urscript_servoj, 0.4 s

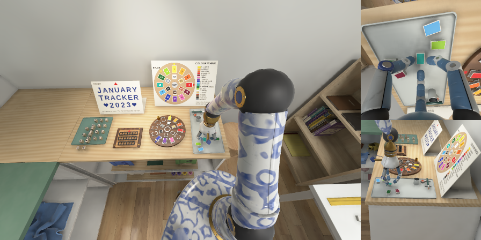R joints -31 32 -2 121 2 28 -50, 401 187 37, 0 -1 -100, 22 98 -1, 30, tips 0 -23 146, 19 11 146, -20 11 147. Torso joints 532. Base. Camera 6 179 745, 52 22 -82, 39 -92 0
servoj([-0.5370, 0.5564, -0.0365, 2.1056, 0.0301, 0.4863, -0.8708])
rq_move(201)
set_thumb([0.000, -0.023, 0.146])
set_index([0.019, 0.011, 0.146])
set_middle([-0.020, 0.011, 0.147])
set_torso([0.532])
set_base([0.000, 0.000, 0.0000])

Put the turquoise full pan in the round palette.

servoj([-0.5319, 0.5842, -0.0340, 2.1042, 0.0297, 0.4594, -0.8733])
rq_move(202)
set_thumb([0.000, -0.023, 0.147])
set_index([0.020, 0.011, 0.147])
set_base([0.000, 0.000, 0.0001])
